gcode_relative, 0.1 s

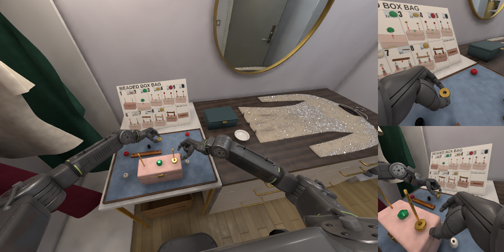R 460 -35 963, -14 71 -69, 98 19 0, 26, tips 13 13 105, 12 66 106, 5 36 62, -8 34 55, -18 33 50. L 618 78 905, -11 -61 -78, -98 18 0, 12, tips 13 -22 104, 13 -56 105, 6 -37 53, -8 -35 48, -18 -34 44. Base. Camera 135 -14 1464, 70 -12 -71, -17 -98 0

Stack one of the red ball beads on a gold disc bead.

T1 G91 G1 X18.1 Y-5.4 Z-9.4 A0.8 B-0.1 C-3.9 S26.5
T2 G91 G1 X-17.1 Y5.3 Z17.4 A0.1 B0.3 C-0.3 S0.0
T2 M100 (thumb) 0.0 -1.0 0.0
T2 M100 (index) 0.6 1.0 0.0
T2 M100 (little) -0.4 -1.1 -1.1
